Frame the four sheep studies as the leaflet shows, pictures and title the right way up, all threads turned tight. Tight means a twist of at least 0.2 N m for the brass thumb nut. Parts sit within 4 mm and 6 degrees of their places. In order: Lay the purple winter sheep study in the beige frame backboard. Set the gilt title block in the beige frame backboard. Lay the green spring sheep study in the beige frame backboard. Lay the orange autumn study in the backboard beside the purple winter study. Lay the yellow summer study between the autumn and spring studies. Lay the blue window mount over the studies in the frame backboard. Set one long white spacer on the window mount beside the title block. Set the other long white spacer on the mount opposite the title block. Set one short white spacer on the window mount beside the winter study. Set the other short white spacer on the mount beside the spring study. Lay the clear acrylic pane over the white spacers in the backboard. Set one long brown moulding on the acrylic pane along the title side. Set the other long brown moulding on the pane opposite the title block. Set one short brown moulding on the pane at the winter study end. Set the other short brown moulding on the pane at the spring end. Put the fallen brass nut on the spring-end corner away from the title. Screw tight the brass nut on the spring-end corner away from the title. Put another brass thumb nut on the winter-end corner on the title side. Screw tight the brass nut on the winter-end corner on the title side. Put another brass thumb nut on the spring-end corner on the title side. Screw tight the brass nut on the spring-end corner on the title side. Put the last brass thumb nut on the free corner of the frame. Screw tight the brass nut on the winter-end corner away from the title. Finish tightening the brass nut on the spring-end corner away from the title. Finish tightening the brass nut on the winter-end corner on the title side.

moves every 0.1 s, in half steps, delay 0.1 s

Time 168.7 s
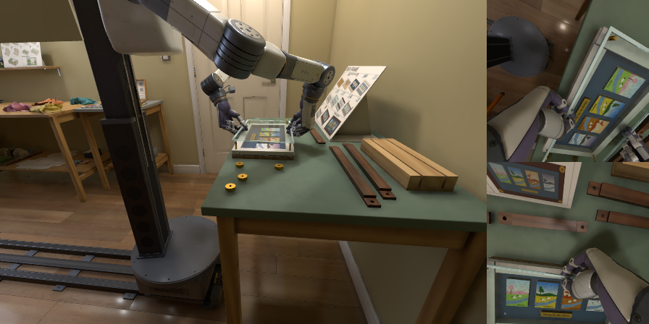C523 R546557453435557550546582465000t515542623i524555625m506553625r490543556l478541551e501492386 L502558462574534442528406481000t515463624i523451625m506451623r490457556l478459551e482497559

R499484498503500496500 L500488500
R499486498503500496500 L500488500504500498500
R498490501 L500492500
R500496500501500497500 L500496500
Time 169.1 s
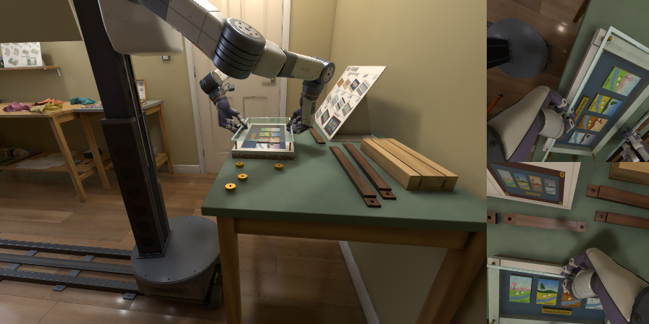C523 R546554453436557552547582467000t515542623i524555625m506553625r490543556l478541551e501492384 L502556462575534443526406478000t515462623i524450625m506450623r490457556l478459551e483496558

hold
hold
Lt506461478i494517492
hold
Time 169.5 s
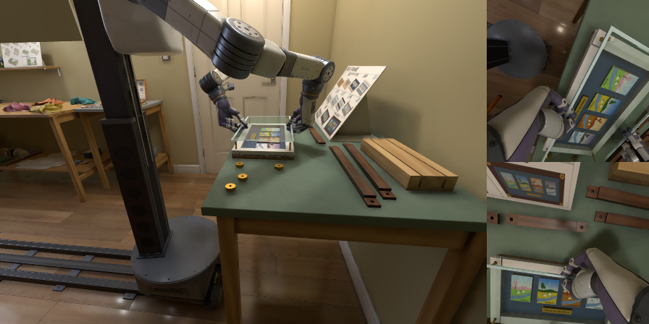C523 R546554453437557552547582468000t515542623i524554625m506553625r490543556l478541551e500492383 L502555462575534443525406478000t515462623i524450625m506450623r490457556l478459551e483496558

hold
R500500500500500500500 L500500500505500504500
L502500499507500510500
R500500500500500500500 L502498499508500512500
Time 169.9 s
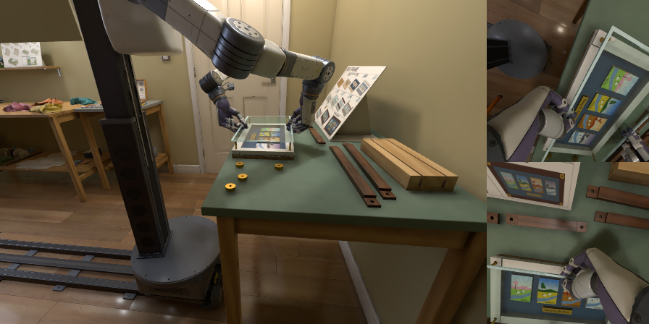C523 R546554453436557552547582468000t515542623i524554625m506553625r490543556l478541551e500492383 L502555462575535443526406477000t515462623i525450625m506450623r490457556l478459551e484496558

R500500500501500502500 L502498499511498512500
L502498499511498512500
R500500500501498502500 L502498499511500512500
L503498501509500513500
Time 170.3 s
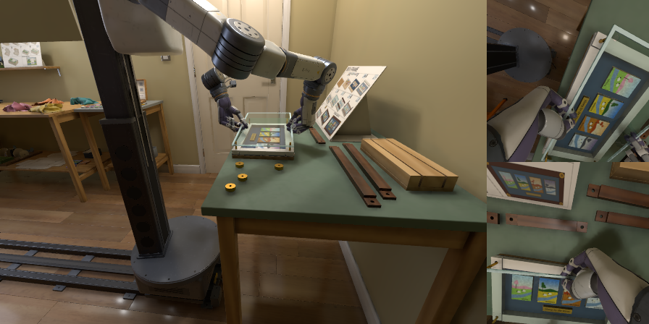C523 R546554453436555553546583469000t514542623i524554625m506554626r490543556l478541551e500492384 L502555462572543446533410472000t515462623i525450625m506449623r490457556l478459551e487494555

R501500502500500500500 L503498501509498513500
R501500502500500500500
L501502502505500506500
R498498501
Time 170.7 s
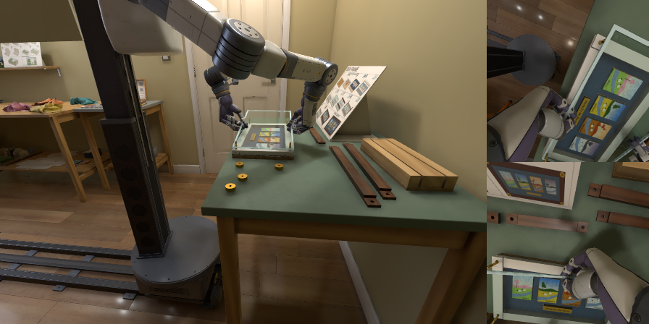C523 R546554453435553554545584471000t514542623i524554625m506554626r490543556l478541551e501492385 L502555462569550448539413469000t514463623i525450625m506449623r490457556l478459551e489493554

L501502502
hold
hold
R500502500495500498500 L501504502499500503500
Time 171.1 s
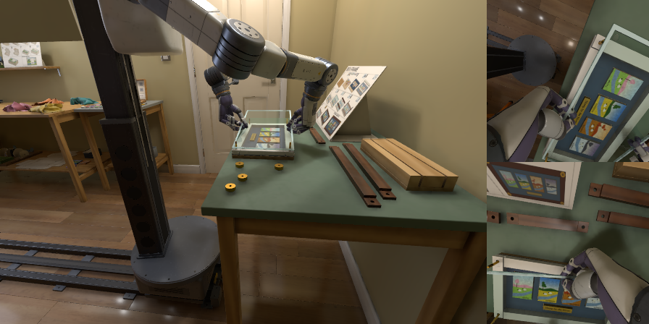C523 R546554453434553554545585471000t514542623i524554625m506554626r490543556l478541551e501492385 L502555462569550448539414468000t514463623i525450625m506449623r490457556l478459551e489493553

R498502501491500500500 L499506503496500500500
R498502501488500499500 L499508503494500501500
R498502501488500499500 L499506503495500503500
R499502503490500498500 L499506503495500503500
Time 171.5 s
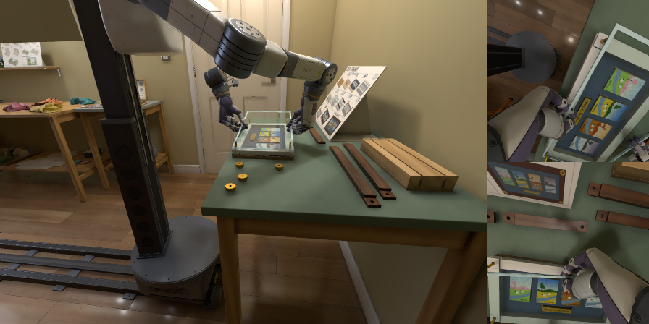C523 R546555453434556551544583466000t514542623i523554625m506555626r490543556l478541551e501492386 L502556462570547446538412473000t514462623i525451625m506449624r490457556l478459551e488493555

R499504503490500498500 L501506502
R499504503488500499500 L500508500497500504500t509461478m498522484
R499502503489500501500 L498506501495500503500
R499502503489500501500 L499506503495500503500
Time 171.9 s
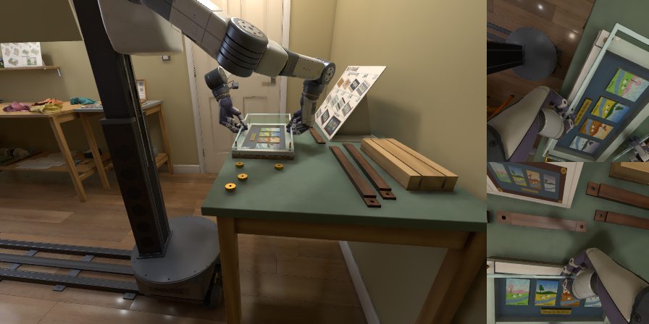C523 R546556453434558547544581461000t514542623i523554625m506555626r490543556l478541551e503491388 L502557462570545444539411476000t514462623i525451625m506449624r490457556l478459551e486494557

R500502500490500498500 L501506502495502503500
R500502500490500498500 L500506500496500505500
R500502500491500500500 L500506500497500504500
R498502501493498499500 L500506500499500503500
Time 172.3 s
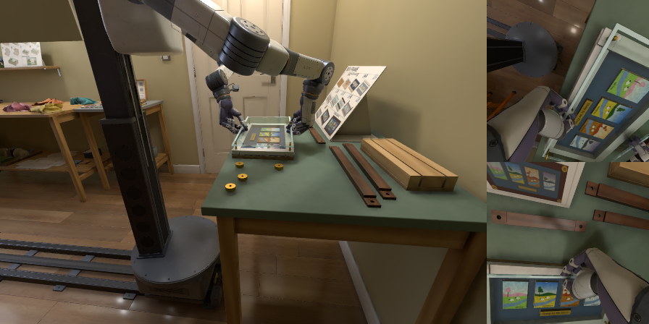C523 R546556453434561544543579456000t514542623i523554625m506555626r490543556l478541551e504491390 L502558462569543442539410481000t514462623i525451625m506449624r490457556l478459551e484494560

hold
R500500500497500499500
hold
R500500500
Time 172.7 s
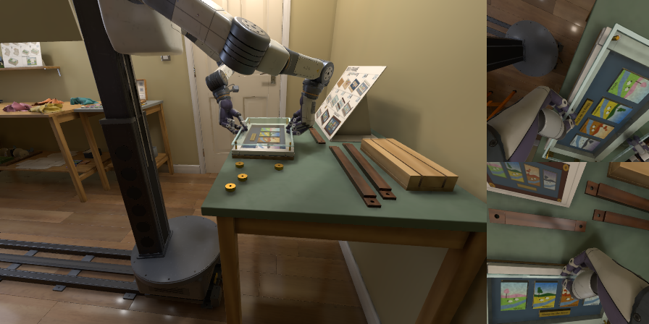C523 R546557453433561542543578455000t514542623i523554625m506555626r490543556l478541551e504490391 L502558462569542441539410482000t514463623i525451625m506449624r490457556l478459551e484494560

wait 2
R500502500496500500500 L500504500502500504500
R500504500494500501500 L501504502500500504500
R501504502494500501500t509533481i494476486m497470476 L501504502501500506500
R500504500495500503500
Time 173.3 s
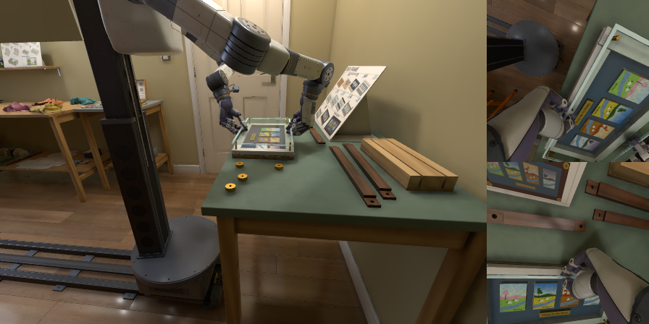C523 R546557453433561542542578453000t514542623i524554625m506555626r490543556l478541551e505490393 L502558462569542441540410483000t514463623i525451625m506449624r490457556l478459551e484494561

R500504500495498503500 L500504500503500505500
R500502500496498500500
L500504500502500504500
R500502500497500499500
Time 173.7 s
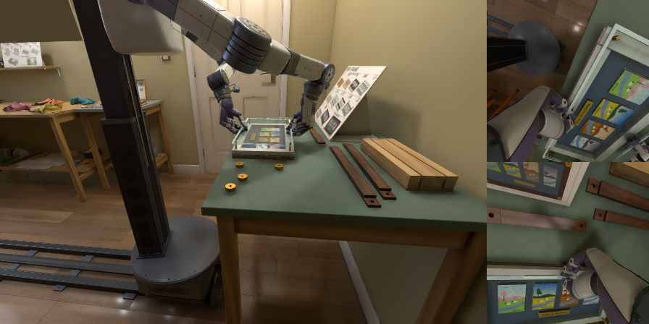C523 R546558453431561540541578452000t514542623i524553625m507555626r490543556l478541551e505490395 L502558462568543441541411483000t514463623i525451625m506449624r490457556l478459551e484494561

hold
hold
L500498500507502510500t507470486i495513494m498517488
L500492500513502516500t502489496i498505498m499506496
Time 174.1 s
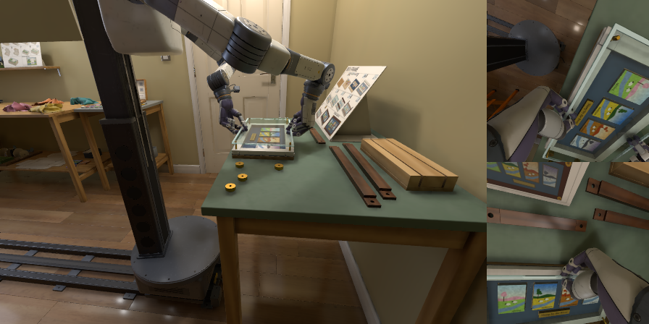C523 R546558453431561540541578452000t514542623i524553624m507555626r490543556l478541551e505490395 L502558462568544441542411482000t515463623i525451625m506449624r490457556l478459551e484494561

L501490497515502519500t500501500i499499500m500499500
L500490496515504519500t499502500i498497500m500497500
L500490496515504519500t500504500i500497500m500495500
L500492496515504519500t500509500i500488499m500489500r500502504l500501504
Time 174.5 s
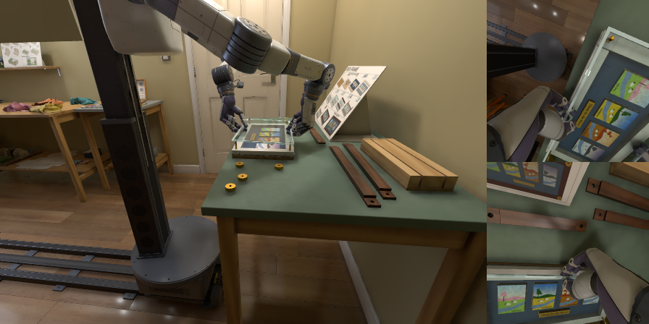C523 R546558453431561540540578452000t514542623i524553625m507554626r490543556l478541551e505490395 L501557462560557444552419474005t515466624i526445626m506446624r490457556l478459551e489490558

L495498496519504524500t500509500i498487498m500489501r500501504l500501503
L492502497523504527500t500505500i497489497m500493501r500502507l501502506
L488504499515504519500t500499501i497494498m500498501l501501503
L487506500i497498499r500500504
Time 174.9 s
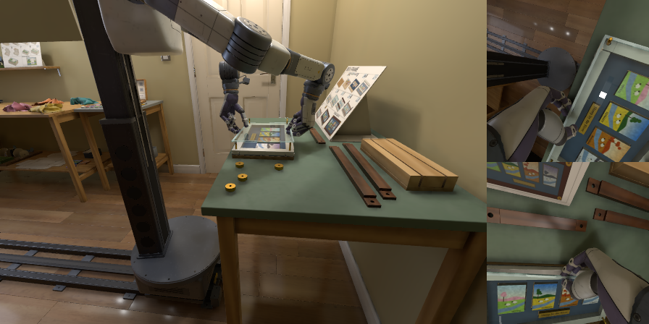C523 R546558453431561539541577452000t514542623i524553624m507554626r490543556l478541551e505490395 L500557461548573451564433462025t515474624i524432624m506435625r490459561l478460555e496486551

L488510502t500497500r500500502l500500502
Rt510534481i494477487 L488512502i499499502m500501500r500500502l500501502
Li501504502r500500502l500500502
Li502505502r500500502l501500502
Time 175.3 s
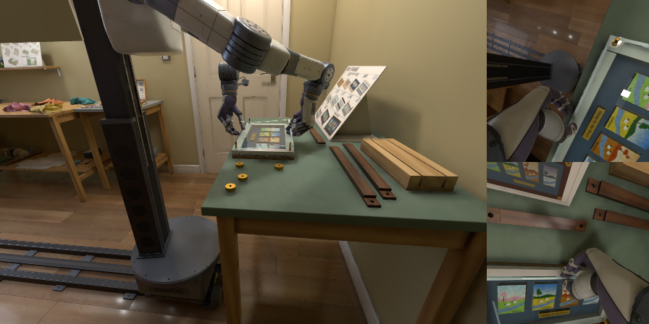C523 R546558453431561540541577452000t514541623i523552624m507554626r490543556l478541551e505490395 L497559462546574452565434461023t515471624i522431624m506435626r490459565l478461558e496486550

hold
hold
R499498503495498494500t508527487i496483491m497477484
R497496504489498488500t503510497i499494498m499491496
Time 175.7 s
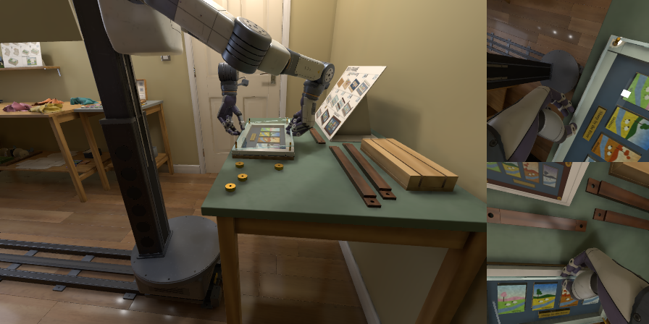C523 R546558453432561539541577451000t514541623i523552624m507554626r490543556l478541551e505490395 L497559462546574452565434461020t515471624i524436626m506436625r490459566l479461560e495486550

R498494505487496484500t500499500i500501500m500501500
R498494505487496484500t500497500i500503500m500503500
R497494508486496482500t500495500i500503499m500504499
R499496507486496482500t501488501i500509500m499508498r500498504l500499504
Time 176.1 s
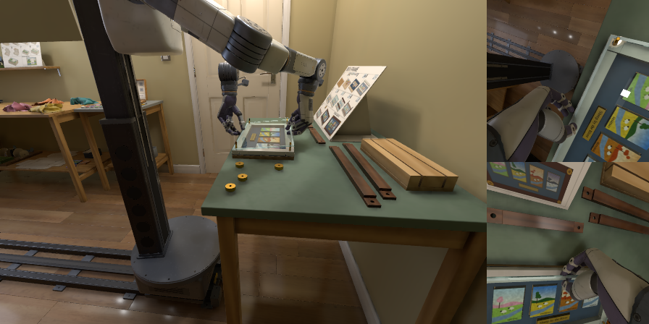C523 R546557454438572532551567446003t513540623i524556625m507559627r490543556l478541551e505490394 L497559462546574452565434461020t515471624i524436626m506436625r490459566l479461560e495486550

R503500505484494477500t502487501i500510499m499508497r500499503l500499503e507488501
R508504503479494473500t502492501i499510500r500498507l501498506
R512504501486496482500t501498500i500503500r500499504l500500503
R511506499495500494500t500501500i500499501r500500504l500500503
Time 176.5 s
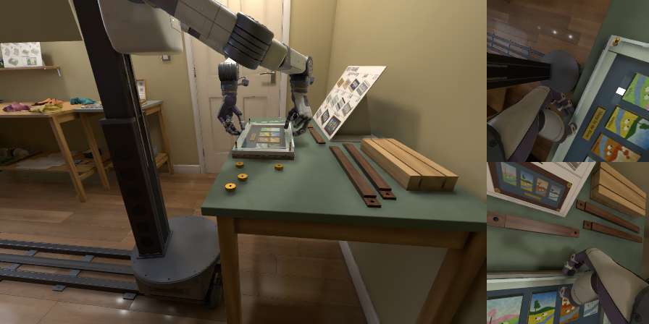C523 R547558455450585520563550441025t515528624i523567624m506567624r490541561l478540556e506488394 L497559462547574452565434461020t515471624i524436626m506436625r490459566l479461560e495486550

R511508499i500497501r500500502l500500502
R511510499500500500500m500497500r500500502 L500500500
Rm500498501r500500502
Rm500497501r500500502l501500501
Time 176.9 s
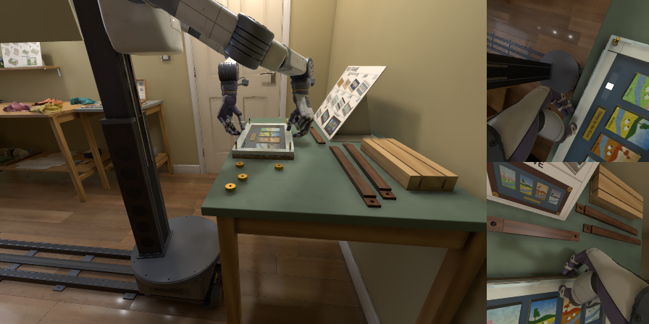C523 R550560454451585519563549440022t515529624i523565626m506566624r490541564l478540558e507488396 L497559462546574452565434461020t515471624i524436626m506436625r490459566l479461560e495486550

R500500500r500499501
Rr500499501
R500496500t500495501i500506500m500506501
R500476500m500506500l500499501
R503452496t500495500
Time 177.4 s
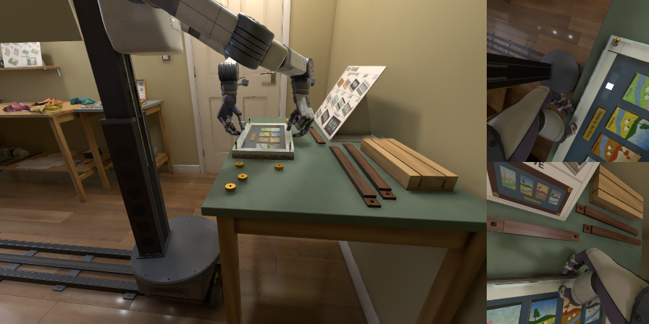C523 R550559454451585519563549440025t515527624i523567626m506567626r490540566l479540559e507488396 L497559462546574452565434461020t515471624i524436626m506436625r490459566l479461560e495486550

R508442480500494496500
R513448460499490489500
R524468433499484485500
R532488414499478480500
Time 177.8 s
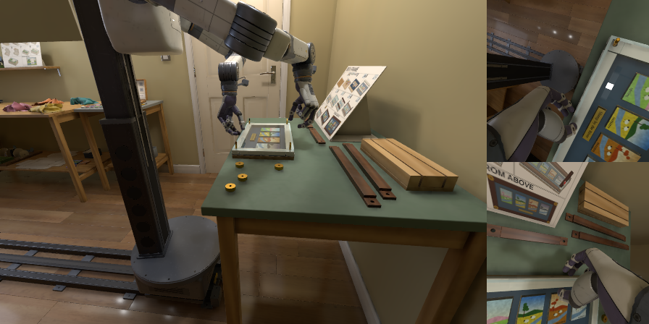C523 R552548448455588516569545443032t515523624i523570626m506570625r490540566l478539560e508484389 L497559462546574452565434461020t515471624i524436626m506436625r490459566l479461560e495486550

R534500404498476479500e478480419
R534502404497476477500e474478419
R535500406499476476500e469480423
R534500408499478476500e464484426
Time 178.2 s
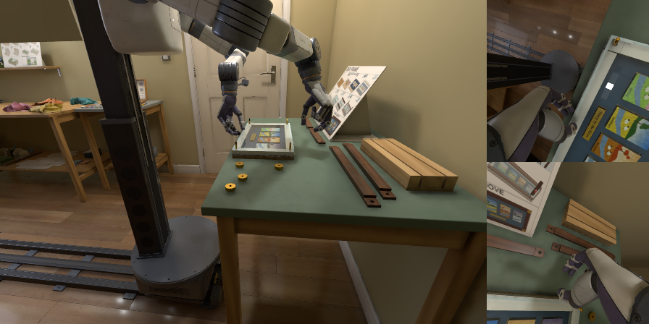C523 R560548428468595508584532456032t515523624i523570626m506570625r490540566l478539560e503479372 L497559462546574452565434461020t515471624i524436626m506436625r490459566l479461560e495486550

R533502407499478476500e461484430
R534502404498476479500e460482435
R534502404498478479500e458482441
R534504404499478476500e455484444
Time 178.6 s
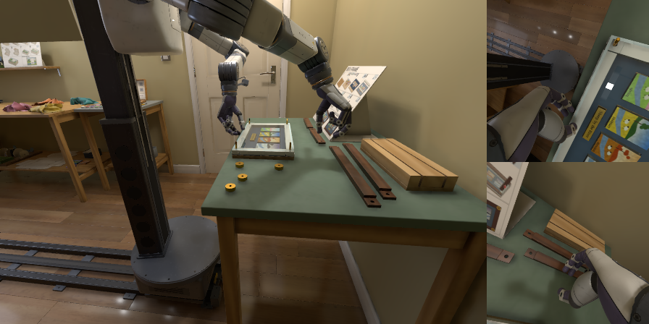C523 R568548407484599502594516472032t515523624i523570626m506570625r490540566l478539560e495476358 L497559462546574452565434461020t515471624i524436626m506436625r490459566l479461560e495486550

R529512413500478478500
R526520424499482480500
R516534453500490487500
R509540478499496494500
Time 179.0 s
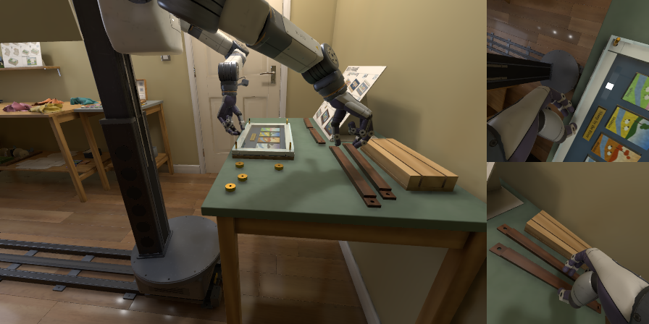C523 R574551389498600500599501485032t515523624i523570626m506570625r490540566l478539560e487474348 L497559462546574452565434461020t515471624i524436626m506436625r490459566l479461560e495486550

R503530496
hold
hold
hold
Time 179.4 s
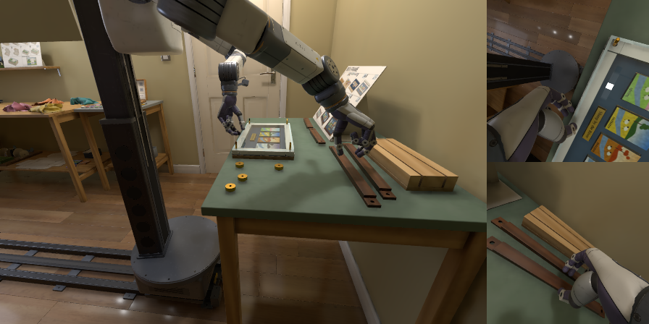C523 R575556388500600499599500487032t515523624i523570626m506570625r490540566l478539560e486476349 L497559462546574452565434461020t515471624i524436626m506436625r490459566l479461560e495486550

R501520502502500499500 L502470499500496500500t500506501i500494500m500494500
R502538504503500501500 L509442500499490498500
R500542504 L531440504496464497500t500505500
R499530503 L554454504492438497500
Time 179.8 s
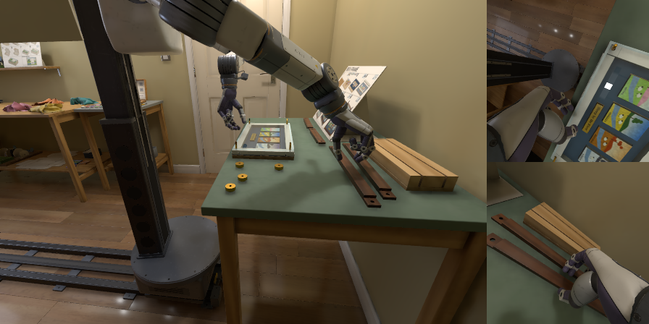C523 R575561389499600501599501487032t515523624i523570626m506570625r490540566l478539560e487478350 L499551462550573454566433466030t515475625i524431626m506431625r490459566l479461560e497484551

R496522500 L565472504490424498500
R494514501 L568486505490420498500
R490510503 L567494504487420497500
R490508503 L564494503485422497500
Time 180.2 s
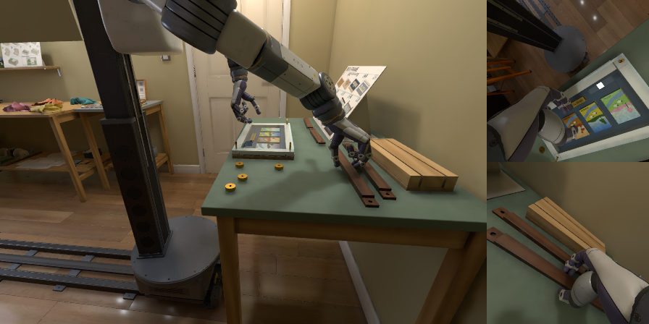C523 R574566389499600501599501486032t515523624i523570626m506570625r490540566l478539560e486481352 L513546464569571483573432510032t515476624i524430626m506430626r490459566l479461560e495485551

R493506499 L562494502481422498500
L560494503479422499500
L557496502480422501500
L557496502478424500500
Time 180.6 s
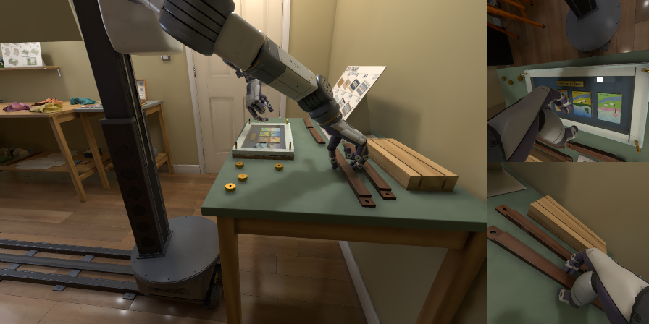C523 R573567389500600501599501486032t515523624i523570626m506570625r490540566l478539560e486481351 L527544466569571515552437557032t515476624i524430626m506430626r490459566l479461560e493491549

L558498499478424500500
L558500499476424501500
L555500498473426500500
L557500497470426500500
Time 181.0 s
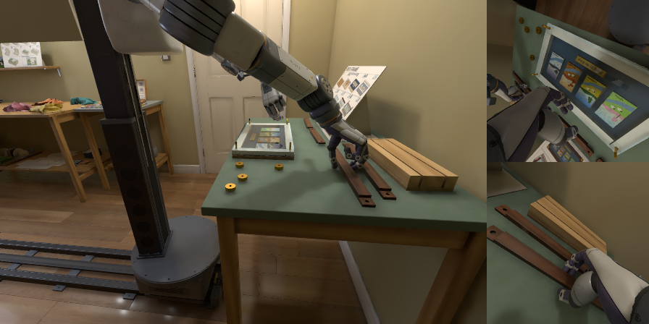C523 R573567389499600501599501486032t515523624i523570626m506570625r490540566l478539560e486481351 L539544466552577538511450586032t515476624i524430626m506430626r490459566l479461560e491496544

L556502496470426500500
L556502496470428500500
L556502496469428500500
L559502497466428500500
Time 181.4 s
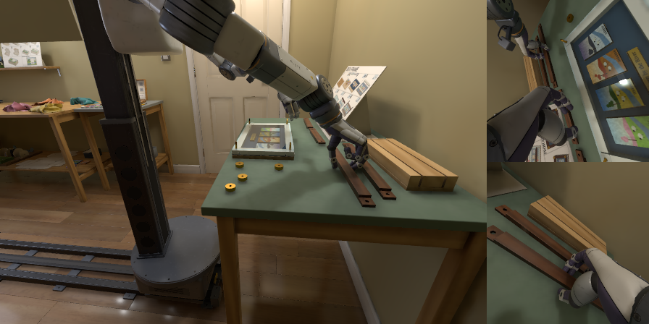C523 R573567389499600501599501486032t515523624i523570626m506570625r490540566l478539560e486481351 L550545466528586542463469587032t515476624i524430626m506430626r490459566l479461560e488501538

L559504497466428500500
L560506498466430500500
L561506500465430498500
L562508502465430498500e499506462
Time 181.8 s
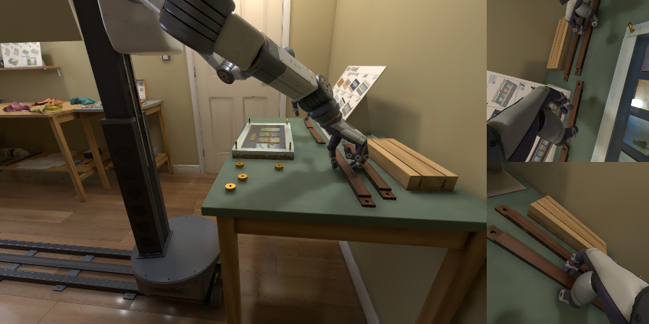C523 R573566389499600501599501486032t515523624i523570626m506570625r490540566l478539560e486481351 L562547465507596528422488561032t515476624i524430626m506430626r490459566l479461560e486504530

L560514503464430496500e500504462
L558522504464432496500
L542538503474452498500e498502470
L523546501486472498500e505494488
